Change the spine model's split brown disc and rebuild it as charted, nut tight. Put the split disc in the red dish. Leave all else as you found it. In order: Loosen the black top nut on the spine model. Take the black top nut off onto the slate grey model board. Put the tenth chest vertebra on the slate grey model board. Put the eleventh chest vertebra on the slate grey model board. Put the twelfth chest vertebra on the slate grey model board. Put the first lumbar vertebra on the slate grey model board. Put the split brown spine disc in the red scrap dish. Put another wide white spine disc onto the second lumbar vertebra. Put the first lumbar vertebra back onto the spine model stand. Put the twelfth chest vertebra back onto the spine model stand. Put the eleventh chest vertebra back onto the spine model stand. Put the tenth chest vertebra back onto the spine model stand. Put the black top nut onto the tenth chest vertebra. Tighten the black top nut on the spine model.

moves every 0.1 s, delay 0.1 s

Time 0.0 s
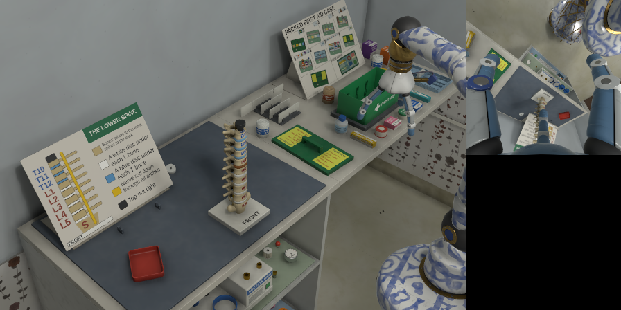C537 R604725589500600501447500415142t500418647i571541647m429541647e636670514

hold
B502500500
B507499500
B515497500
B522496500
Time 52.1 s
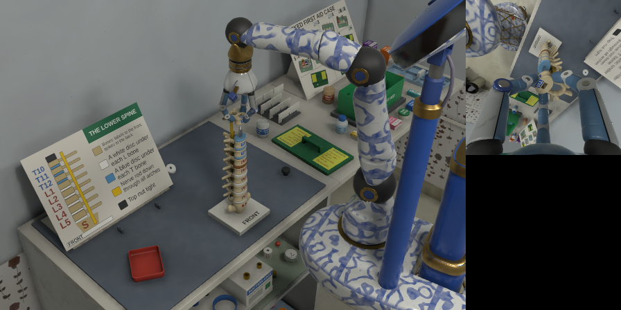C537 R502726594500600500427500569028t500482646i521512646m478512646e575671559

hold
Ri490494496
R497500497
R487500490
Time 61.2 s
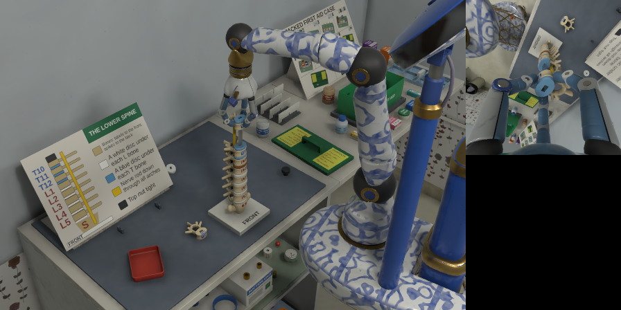C537 R502731594500600500427500569030t500482646i522513646m478512646e575671559

hold
Rt500508497
hold
R501500502
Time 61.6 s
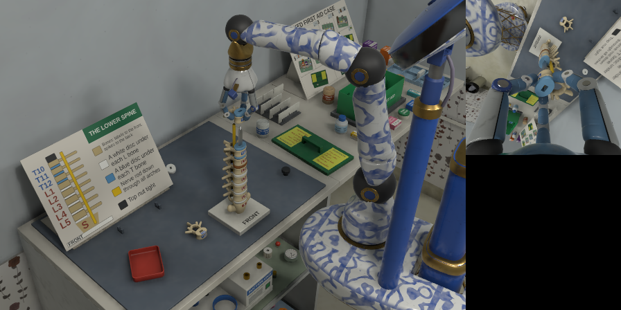C537 R502725594500600500427500569030t500481646i522513647m479512646e575671559

R510500509
R522500518
R534501526
R540504531
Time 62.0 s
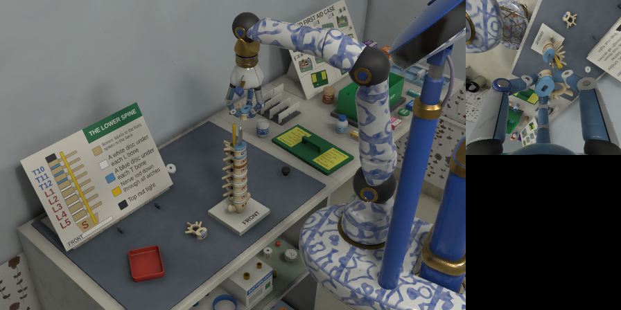C537 R508726599500600500427500569030t500482646i522513647m479512646e577671558

R541512533
R540521531
R534532526
R526541520
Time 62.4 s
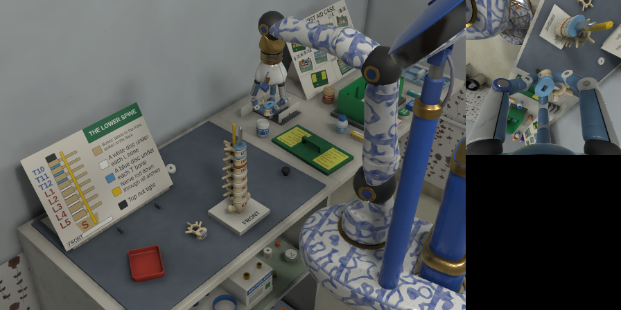C537 R525732612500600500427500569030t500482646i522513647m479512646e584670557

R517549513
R509553507
R504555503
R501556501
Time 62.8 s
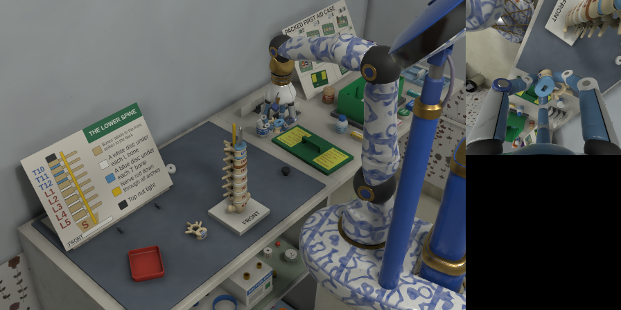C537 R531754617500600500427500569030t500482646i522513647m479512646e584670559

R500556499
R500555499
R500556499
R500556500
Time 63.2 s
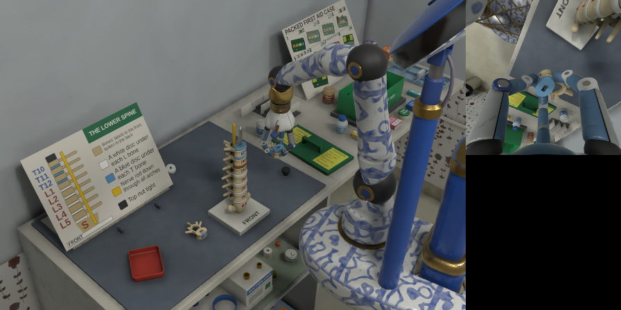C537 R531778618501600500427501569030t500482646i522513647m479512646e577672564

R499556499
R499555499
R499553499
R500547500
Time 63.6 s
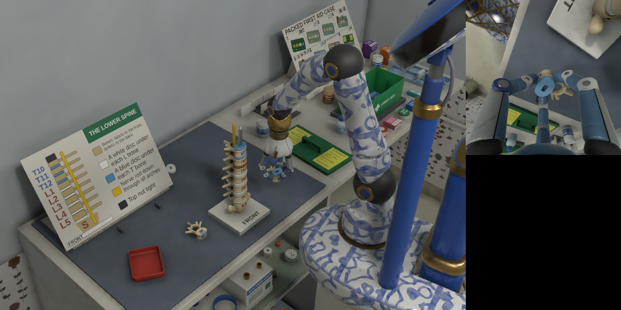C537 R531801617501600500427501569030t500482646i522513647m479512646e565676574

R500534500500500501500
R500522499
R500514499
R500511500
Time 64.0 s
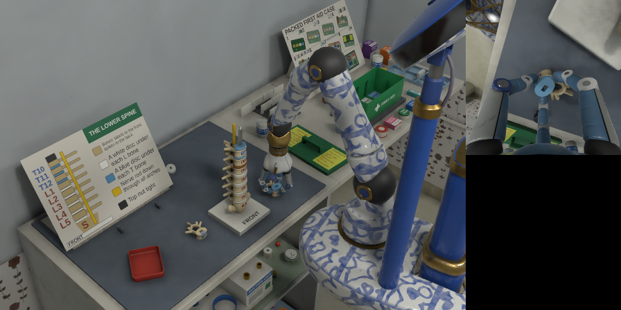C537 R531814618500600500427501569030t500482646i522513647m479512646e557683582

R499506500
hold
hold
Rt500506498i492495497m507496497
Rt500502499i497498499m502498499
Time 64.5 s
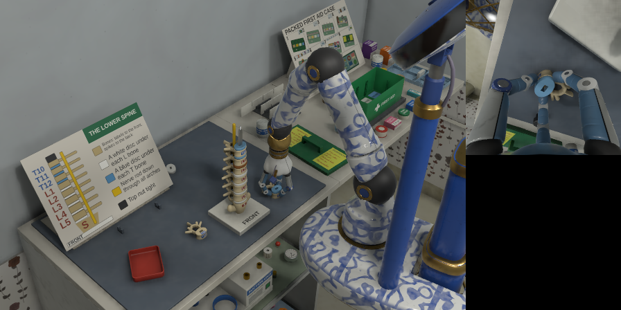C537 R531816617500600500427500569030t500481646i522513647m479512646e555684584

Rt500499500i501500500m499500500
Rt500499500i501501500m499501500
Rt500498500i502501500m499501500
Rt500498500i502501500m498501500
R500500500t500493500i505503500m495503500
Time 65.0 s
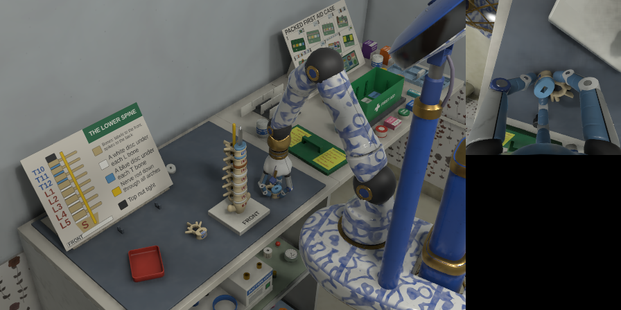C537 R531817617500600500427500569034t500479647i524514647m477513646e555684584

Rt500488500i507504500m492505500
Rt500490500i505503500m495503500
Ri501501500m498501500
R500497500
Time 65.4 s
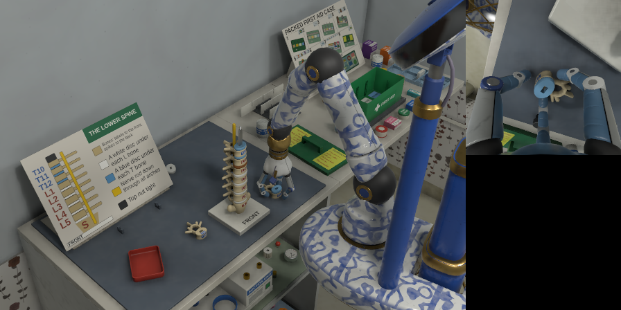C537 R531817617500600500427500569051t500467647i530517647m471517646e555684584

R500487500
R500473500t500499500i501500500m499500500
R500459500
R500450501
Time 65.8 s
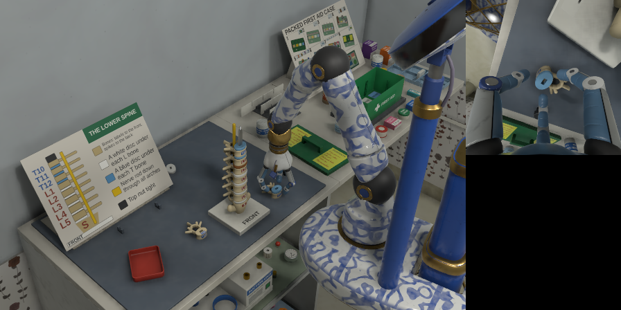C537 R531809617500600500427500569052t500466647i529517647m470517646e558681581

R500447501
R500445501
R499445500
R499446500
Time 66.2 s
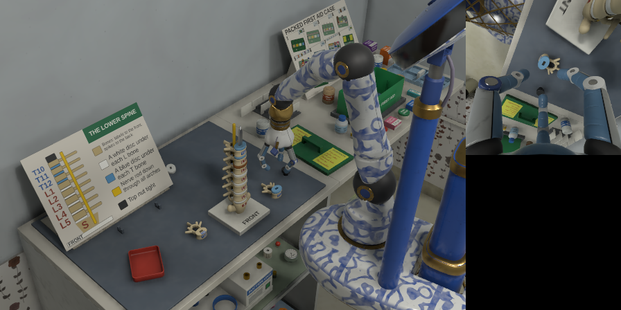C537 R531789618500600500427499569053t500466647i530517647m470517646e570674569

R500446501
R500445501
R499445500
R498445500
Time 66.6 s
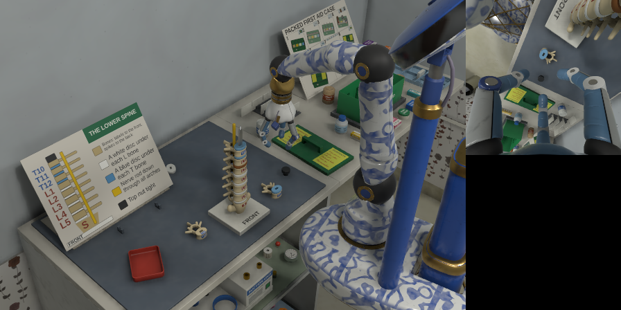C537 R531766617499600500427499569053t500466647i530517647m470517646e580671561

R495447497
R491447494
R483452488
R475457481
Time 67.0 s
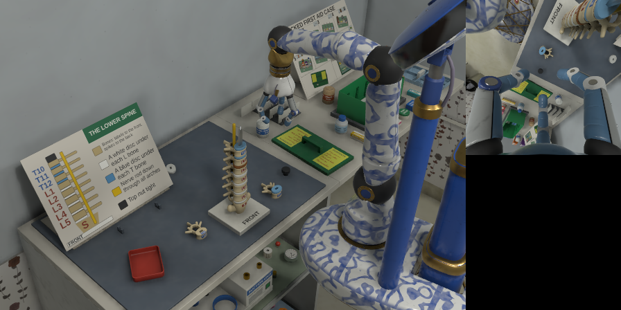C537 R529741615500600500427499569053t500466647i530517647m470517646e585670557

R467468475
R461478470
R458488468
R459494468500500500500
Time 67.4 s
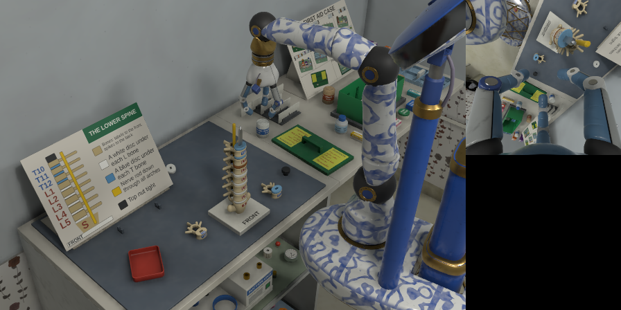C537 R517729606500600500427500569053t500466647i530517647m470517646e582670558

R466498473
R475500480
R487500489
hold
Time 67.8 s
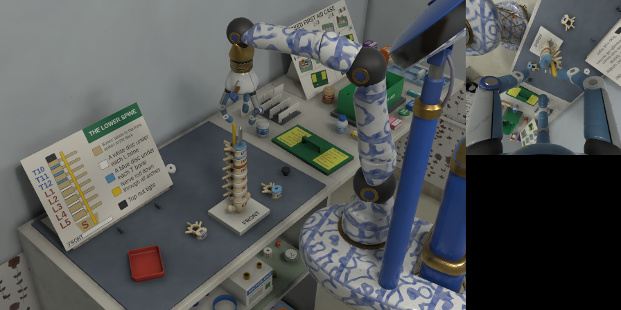C537 R503728595501600500427500569053t500466647i530517647m470517646e575671559

R500500500
hold
hold
hold
R501512500
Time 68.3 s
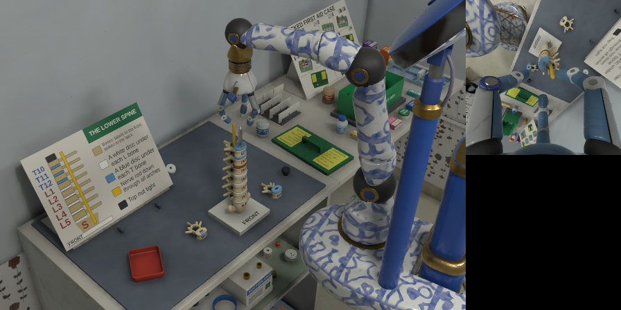C537 R501728594500600500427500569053t500466647i530517647m470517646e575671559

R501525500
R500538500
R500544500
R500541500
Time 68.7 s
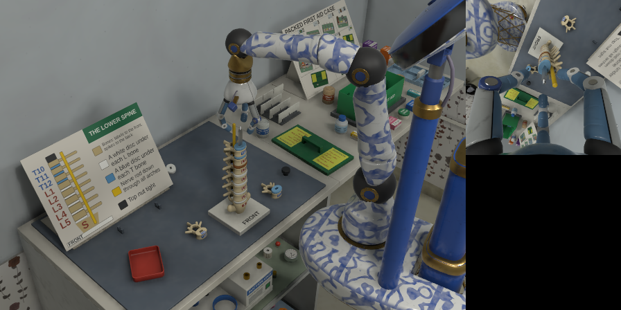C537 R502737594500600500427500569053t500466647i530517647m470517646e575671559

R501532500t500503500i497499500m502499500
R501523500t500505500i495498500m504498500
R501517500t500505500i495498500m504498500
R500509500t500505500i495497500m504498500
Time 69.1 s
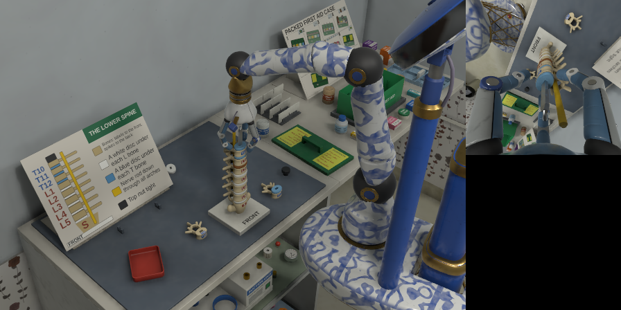C537 R502752594500600500427500569048t500468647i528516647m471516646e573672560

Rt500505500i495497500m504498500
Rt500505500i495497500m504498500
Rt500505500i498499500m504498500
Rt500505500i500500499m500501500
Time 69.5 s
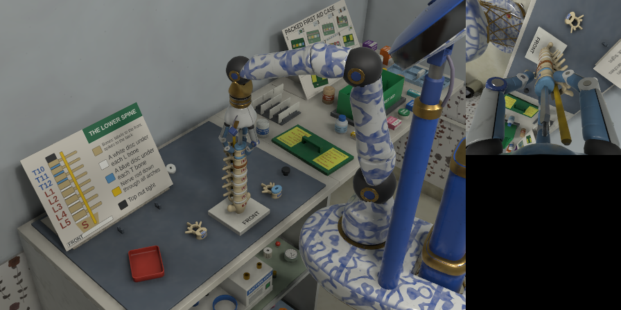C537 R502754594500600500427500569037t500475647i523514647m475514647e573672560

Rt500505500i500500499
Rt500505500
Rt500505500
Rt500502499i495497499m505497499
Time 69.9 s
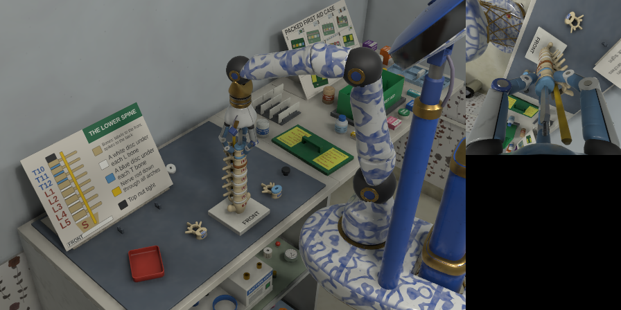C537 R502754594500600500427500569035t500480647i524514647m475515647e573672560

R500491500t500504497i491494497m509494497
R500480500t500506496i489493495m511493495
R500469500i490494496m510494496
R500462500t500505498i493496497m507496498
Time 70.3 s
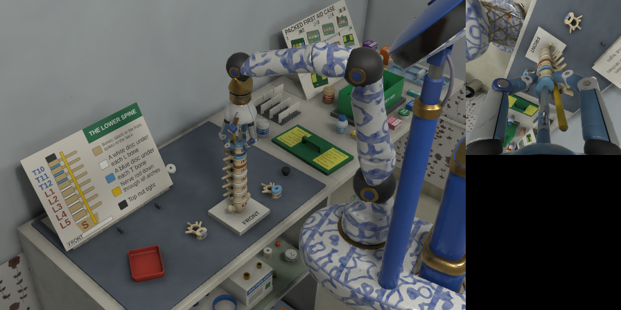C537 R502750594500600500427500569032t500481646i522513646m477513646e574671559

R500459500
R500459500t500506498i492495497m508496497
R500463500i493495497m508496497
R500470500t500507497i492495496m509495496
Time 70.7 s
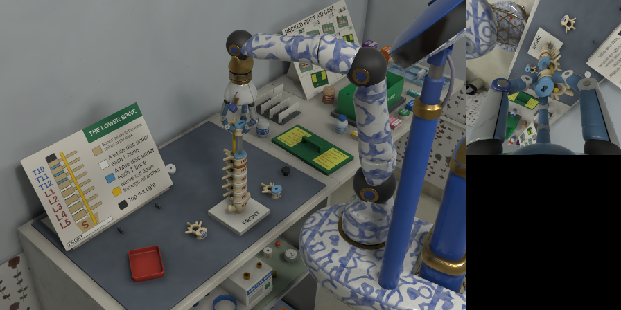C537 R502736594500600500427500569032t500481646i522513646m477514647e575671559

R500482500i490494496m510494496
R500493501t500508497
Rt500506497i492496497m507496497
R500500500t500505498i493496498m506496498
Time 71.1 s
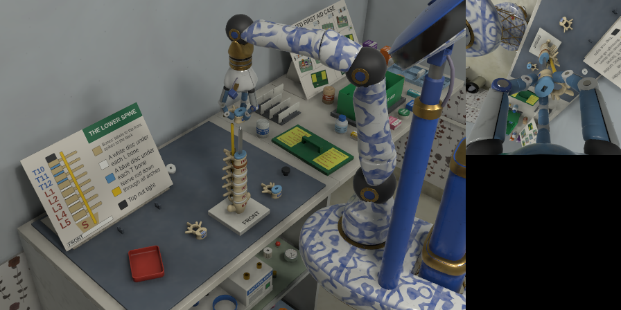C537 R502725594500600500427500569031t500481646i522513646m477514646e575671559

hold
hold
R503500513
R508500528
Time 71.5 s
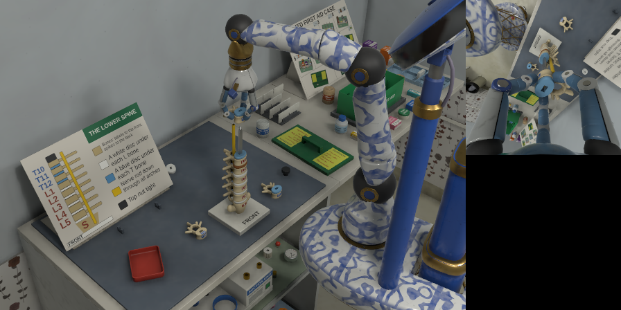C537 R502725594500600500427500569032t500481646i522513646m477514646e575671559

R512501542
R514502549
R516506552500500500500
R516511552
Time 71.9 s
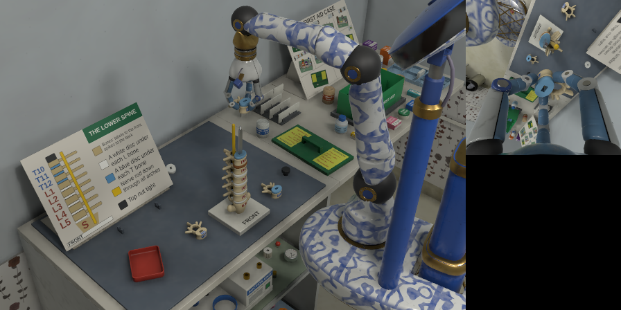C537 R506725609500600500427500569032t500481646i522513647m477514646e572672563

R515518550t500506498i492495497m508495497
R514525547t500507497i491494496m509495496
R513532542t500508497i490493496m510494496
R512539536
